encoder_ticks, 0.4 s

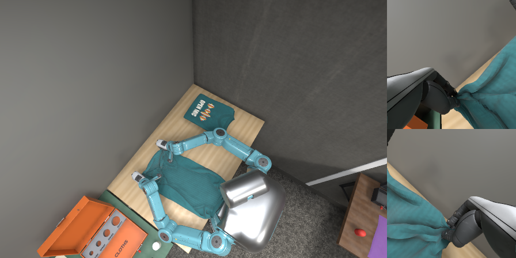R joints 100 10 -72 72 38 -77 57, 722 -27 143, 21 0 -98, 98 4 21, 0, tips 15 28 124, 20 43 123, 5 44 124. L joints 78 25 -34 89 26 -87 32, 714 213 144, 21 1 -98, -98 -4 -21, 0, tips 15 -34 124, 21 -49 125, 4 -47 125. Torso joints 155. Base. Camera 279 205 1385, 25 -34 -91, -83 -55 -2
3187,2163,1232,2872,2478,1170,2697,0,15,28,124,20,43,123,5,44,124,2932,2328,1657,3059,2344,1058,2410,0,15,-34,124,21,-49,125,4,-47,125,155,0,0,2048

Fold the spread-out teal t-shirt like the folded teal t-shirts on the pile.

3071,2095,1417,2811,2342,1139,2572,0,20,69,105,17,21,109,5,33,117,2894,2269,1725,3008,2288,1064,2344,0,21,-75,102,18,-21,109,6,-33,117,196,0,0,2048
